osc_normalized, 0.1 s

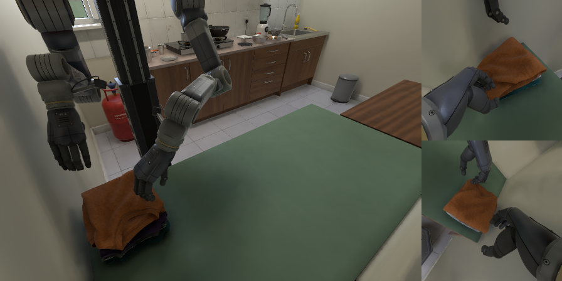R 295 -269 992, -14 -13 -98, 99 -4 -14, 59, tips 15 10 124, 21 84 125, 4 85 125, -12 85 122, -27 87 109. L 455 -127 925, -1 4 -100, -9 99 4, 26, tips 15 -28 124, 21 -67 125, 4 -70 125, -12 -71 122, -27 -73 109. Base. Camera 838 -180 1354, -67 42 -61, 54 84 -2

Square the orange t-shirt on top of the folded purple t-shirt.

[0.000, 0.000, 0.000, 0.000, 0.000, 0.000, -0.24, 0.000, 0.000, 0.000, 0.000, 0.000, 0.000, 0.000, 0.000, 0.000, 0.000, 0.000, 0.000, 0.000, 0.000, 0.000, 0.010, -0.009, -0.007, 0.002, 0.001, -0.035, 0.40, 0.000, 0.060, 0.016, -0.001, -0.030, 0.011, 0.000, -0.018, 0.011, 0.000, 0.000, 0.000, 0.000, 0.000, 0.000, 0.000, 0.000, 0.000]
